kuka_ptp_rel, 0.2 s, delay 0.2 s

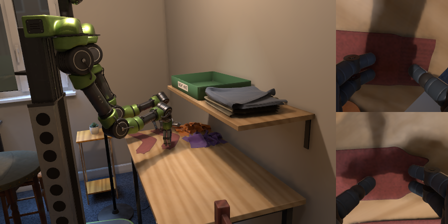R joints -41 20 77 21 -63 146, 493 177 32, 0 0 -100, -33 -94 0, 42, tips 0 -30 145, 12 29 146, -12 29 147. L joints 23 10 91 -40 -104 -88, 459 459 30, 3 0 -100, -56 83 -1, 42, tips 0 30 145, 12 -29 147, -12 -29 147. Torso joints 608. Base. Camera 322 -1433 670, 11 96 -27, 99 -13 -6

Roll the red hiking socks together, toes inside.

R: PTP_REL {A1 -0.04, A2 -0.01, A3 -0.47, A4 0.07, A5 0.42, A6 -0.14}
R: GRIP(41.4)
L: PTP_REL {A1 -0.26, A2 0.46, A3 -1.24, A4 -0.54, A5 0.02, A6 0.21}
L: GRIP(42.5)
